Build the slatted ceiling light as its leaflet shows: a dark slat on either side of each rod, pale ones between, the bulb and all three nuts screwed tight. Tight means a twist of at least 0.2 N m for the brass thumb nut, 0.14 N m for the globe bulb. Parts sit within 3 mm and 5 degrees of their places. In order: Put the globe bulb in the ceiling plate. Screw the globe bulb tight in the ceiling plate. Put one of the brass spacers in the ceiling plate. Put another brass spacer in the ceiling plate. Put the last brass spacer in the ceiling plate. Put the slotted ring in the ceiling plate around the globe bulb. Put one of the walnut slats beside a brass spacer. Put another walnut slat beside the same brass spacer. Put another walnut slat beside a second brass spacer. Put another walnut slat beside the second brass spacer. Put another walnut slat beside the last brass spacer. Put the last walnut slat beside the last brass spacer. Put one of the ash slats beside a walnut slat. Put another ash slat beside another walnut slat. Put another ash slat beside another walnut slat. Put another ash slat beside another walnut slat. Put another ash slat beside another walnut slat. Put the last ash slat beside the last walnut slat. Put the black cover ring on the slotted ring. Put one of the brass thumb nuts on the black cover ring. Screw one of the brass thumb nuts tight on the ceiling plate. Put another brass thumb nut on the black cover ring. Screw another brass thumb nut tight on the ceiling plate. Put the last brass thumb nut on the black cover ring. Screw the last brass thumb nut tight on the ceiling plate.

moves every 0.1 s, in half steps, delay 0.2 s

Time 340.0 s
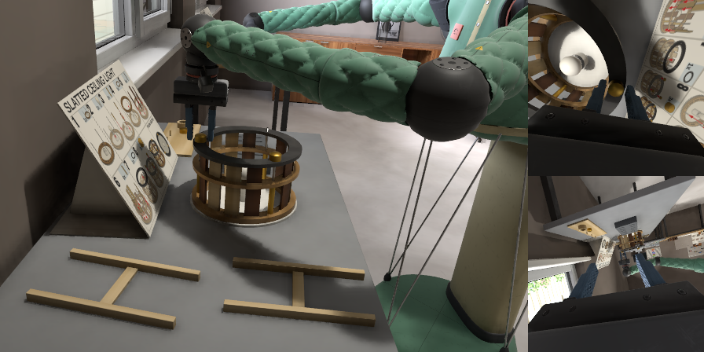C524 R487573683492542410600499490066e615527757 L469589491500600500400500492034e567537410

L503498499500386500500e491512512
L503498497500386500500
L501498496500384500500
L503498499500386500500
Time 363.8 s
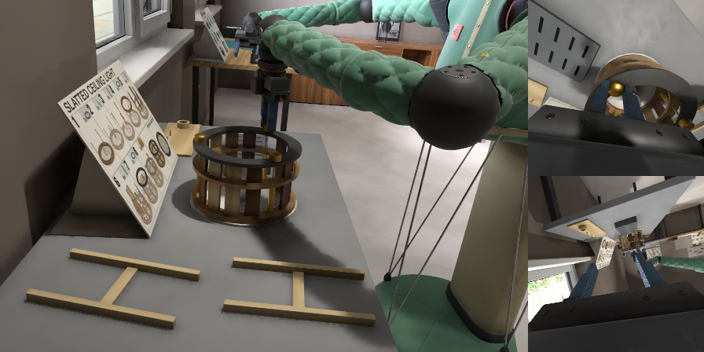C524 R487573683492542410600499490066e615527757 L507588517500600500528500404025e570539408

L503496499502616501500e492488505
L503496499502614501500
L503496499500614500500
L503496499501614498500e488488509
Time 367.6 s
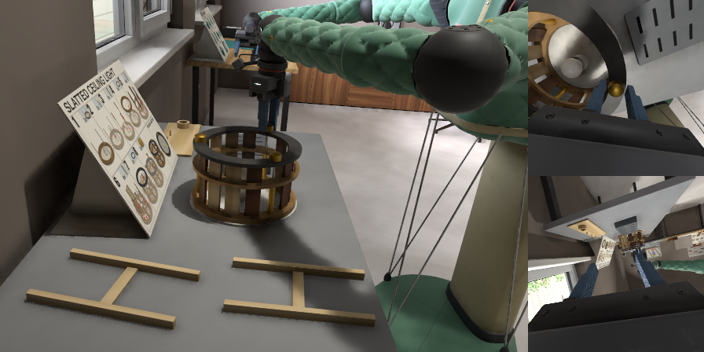C524 R487573683492542410600499490066e615527757 L507588517500600500546500589034e568526407

L503500497500388500500
L503498497499388502500
L503498499498384499500
L503496499500386500500e492512510
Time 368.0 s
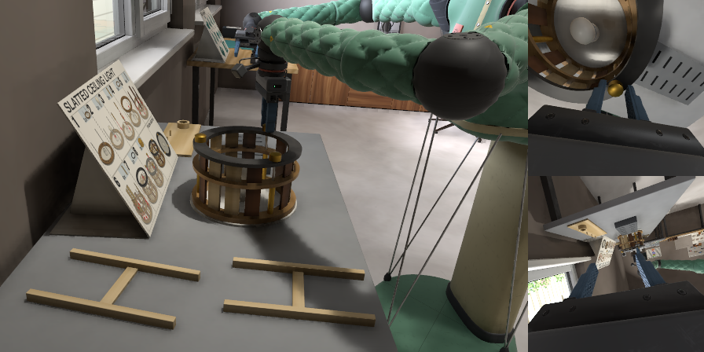C524 R487573683492542410600499490066e615527757 L507588517500600500467500594034e569528407

L503498499500384500500
L501498498499386502500
L503498499500386500500e491512512
L503496499500386500500
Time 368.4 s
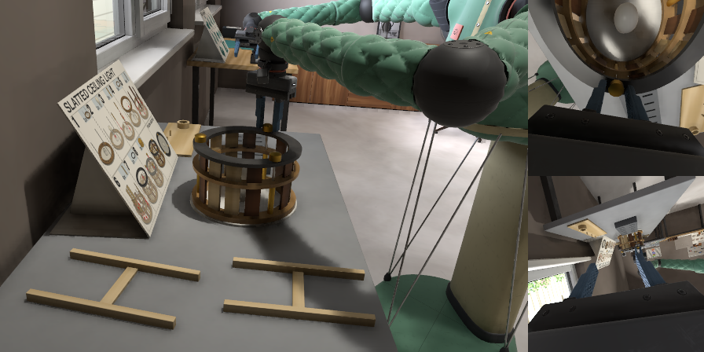C524 R487573683492542410600499490066e615527757 L507588517500600500408500539034e569531407

L503498499500386500500
L503500499500388500500
L501498496500386500500e495516509
L501496498500386500500
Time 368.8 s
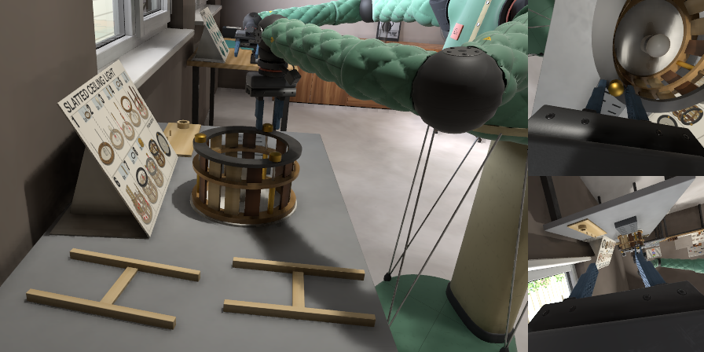C524 R487573683492542410600499490066e615527757 L507588517500600500409500459034e569533407

L503496499500388500500
L503498499500386500500e495516509
L503498497500386500500
L503498499499386502500
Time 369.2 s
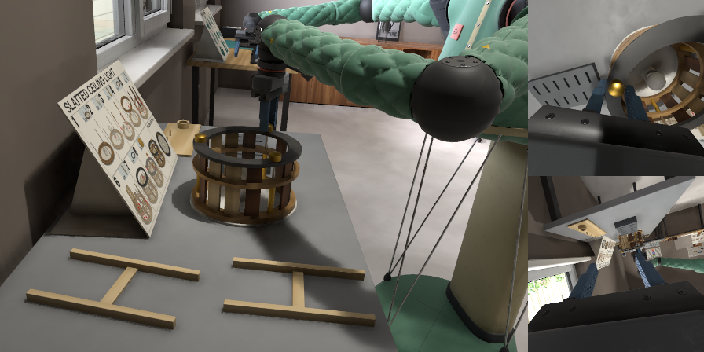C524 R487573683492542410600499490066e615527757 L507588517500600500468500405034e570536407

L503498499500384500500e494518511
L503498499500386500500
L501498496500388500500
L503498499500388500500e494516511
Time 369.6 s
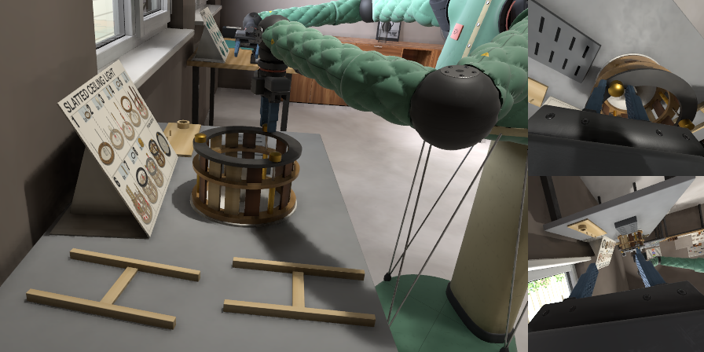C524 R487573683492542410600499490066e615527757 L507588517500600500548500412034e570539408

L503498499500386500500
L503498499499388502500
L503498499499410502500
L501496498500456500500
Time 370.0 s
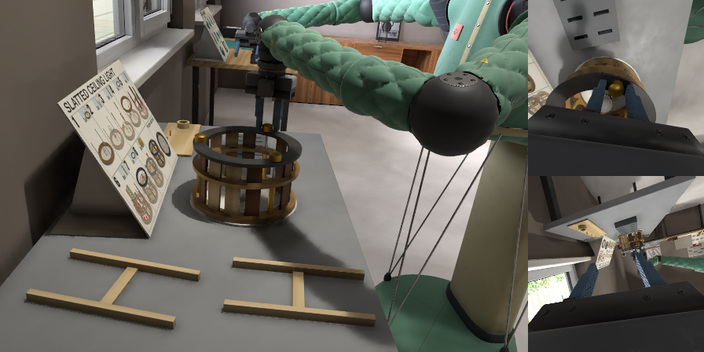C524 R487573683492542410600499490066e615527757 L507588517500600500597500475034e570542408

hold
hold
L503498499500500500466
hold
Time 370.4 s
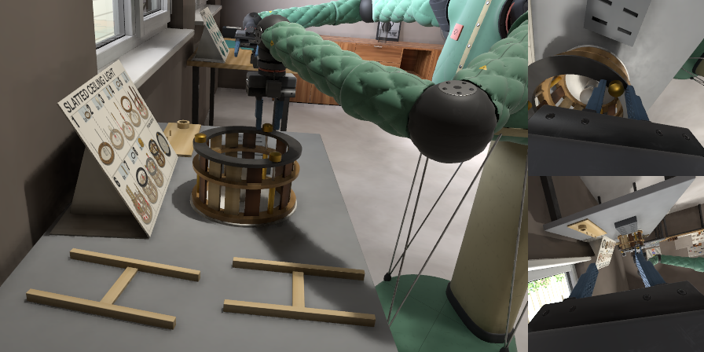C524 R487573683492542410600499490066e615527757 L507588517500600500599500516034e571545409

hold
hold
hold
hold
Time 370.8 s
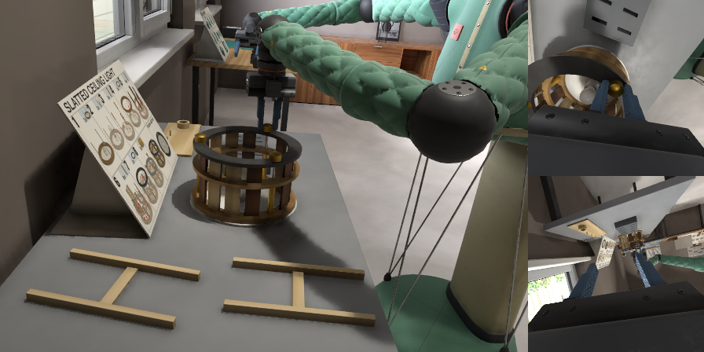C524 R487573683492542410600499490066e615527757 L507588517500600500599500516025e571545409

L503498497500526500500
L503498497500568500500e492488504
L503498497500600500500
L503498497500614500500
L501498498502616501500e490482505
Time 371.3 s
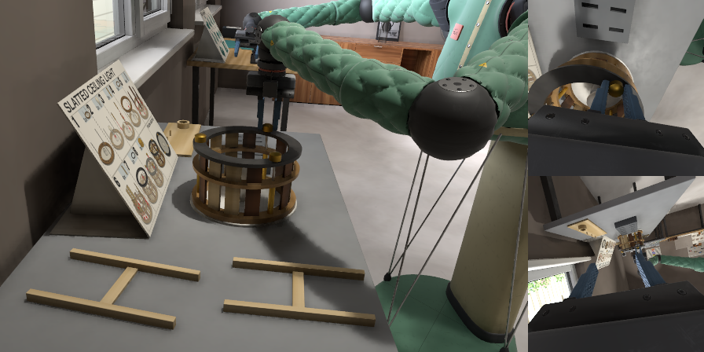C524 R487573683492542410600499490066e615527757 L507588517500600500599500485025e570543408

L501498498502614501500
L501498498500614500500
L501498498500612500500
L501498498500616500500e489486507
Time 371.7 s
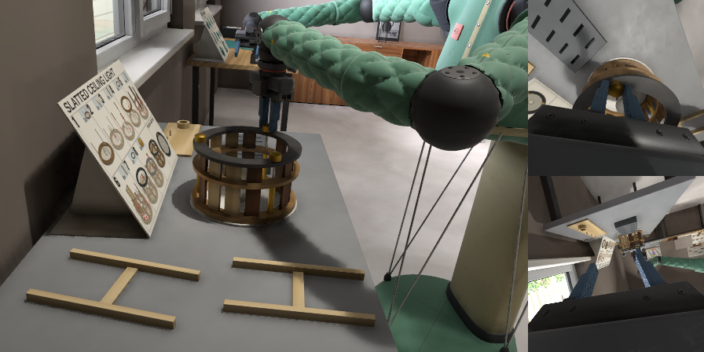C524 R487573683492542410600499490066e615527757 L507588517500600500556500417025e570539408

L501498498500616500500
L501498498500614500500
L501498498502614501500e492486505
L500498500502616501500
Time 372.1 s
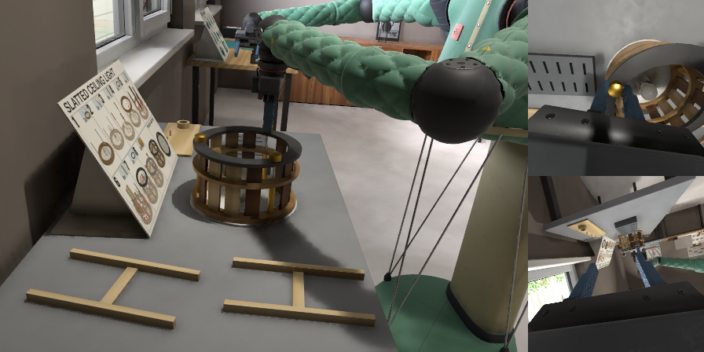C524 R487573683492542410600499490066e615527757 L507588517500600500478500403025e570537407

L500498500500616500500
L500498500500614500500
L502498501502612501500e491490507
L502498501502614501500
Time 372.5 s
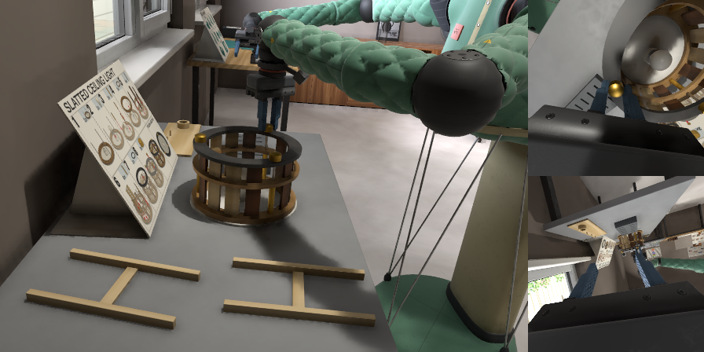C524 R487573683492542410600499490066e615527757 L507588517500600499413500451025e569534407

L502498501500614500500
L502498501500616500500
L502498501501614498500e488488509
L502498501501616498500
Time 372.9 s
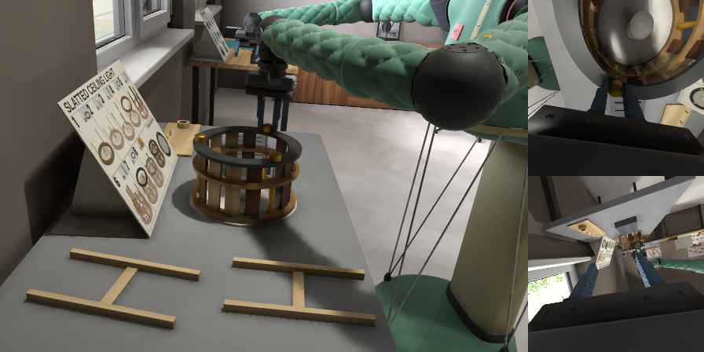C524 R487573683492542410600499490066e615527757 L507588517500600499404500529025e569531407

L502498501503614499500
L503498499502616501500e494492504
L503496499500612500500
L503496499500614500500
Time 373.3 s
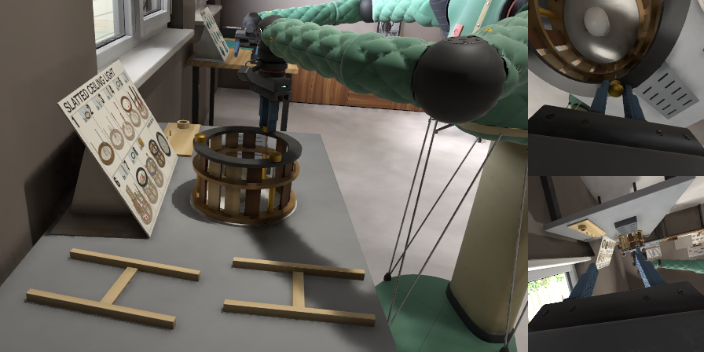C524 R487573683492542410600499490066e615527757 L507588517500600500457500590025e569529407

L503496499500616500500
L503496499500614500500e492490505
L503496499501612498500
L503496499501590498500
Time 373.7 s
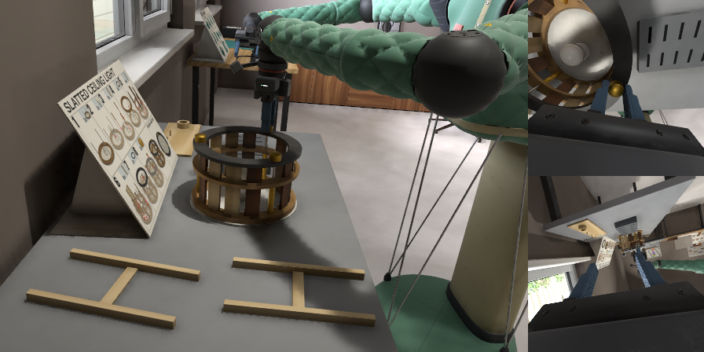C524 R487573683492542410600499490066e615527757 L507588517500600500537500593025e568527407

L503496499502546501500
L503496499502512501500
hold
hold
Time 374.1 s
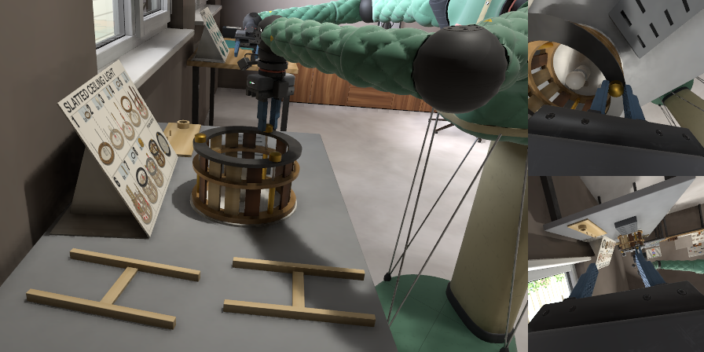C524 R487573683492542410600499490066e615527757 L507588517500600500577500563025e568525407

L503496497500500500510
L503496497500500500509
hold
L503498499
L503498499500476500500
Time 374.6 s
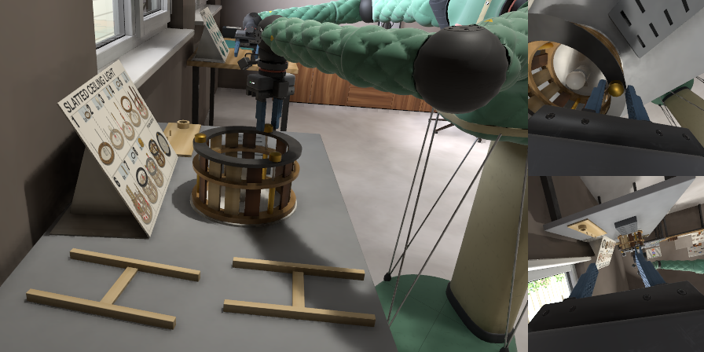C524 R487573683492542410600499490066e615527757 L507588517500600500578500563035e568525407

L503498499500432500500e494506506
L501498498500400500500
L501498498500386500500
L503498499500388500500e492512510
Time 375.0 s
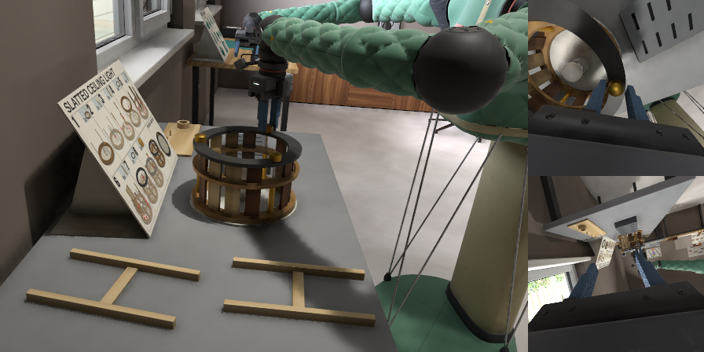C524 R487573683492542410600499490066e615527757 L507588517500600500554500584034e568526407

L503498499500386500500
L503498499500384500500
L503498499499386502500e492512510
L501496498499384502500
